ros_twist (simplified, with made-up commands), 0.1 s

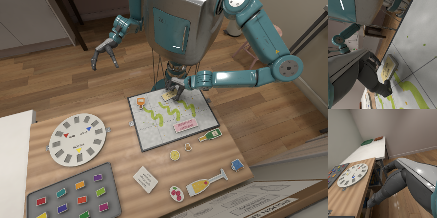R 440 -191 118, 65 51 -56, 58 -81 -7, 96, tips 15 -12 123, 21 106 124, 4 106 125. L 349 136 21, 50 -25 -83, 45 89 0, 35, tips 15 -13 111, 15 -81 112, 6 -44 65. Base. Camera 734 329 676, -40 -23 -89, -53 84 2

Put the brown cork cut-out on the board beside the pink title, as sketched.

right_twist: {linear: {x: 0.000, y: 0.000, z: 0.000}, angular: {x: 0.00, y: 0.00, z: 0.00}}
right_gripper: {position: 0.096}
right_thumb: {thumb_x: 0.000, thumb_y: 0.000, thumb_z: 0.000}
right_index: {index_x: 0.000, index_y: 0.000, index_z: 0.000}
right_middle: {middle_x: 0.000, middle_y: 0.000, middle_z: 0.000}
left_twist: {linear: {x: 0.000, y: 0.000, z: 0.088}, angular: {x: 0.00, y: 0.00, z: 0.00}}
left_gripper: {position: 0.032}
left_thumb: {thumb_x: 0.006, thumb_y: -0.041, thumb_z: -0.042}
left_index: {index_x: 0.011, index_y: 0.039, index_z: -0.050}
left_middle: {middle_x: 0.000, middle_y: -0.006, middle_z: 0.049}
cmd_vel: {linear: {x: 0.000, y: 0.000}, angular: {z: 0.00}}
